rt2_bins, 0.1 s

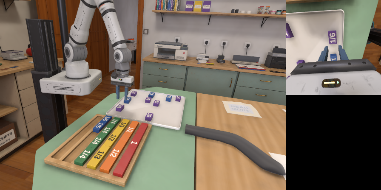R 398 -236 925, -1 0 -100, -98 19 1, 34. Base. Camera 547 -1098 1295, -4 93 -37, 100 6 6

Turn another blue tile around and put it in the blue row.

0 133 145 126 129 127 129 177 128 128 128
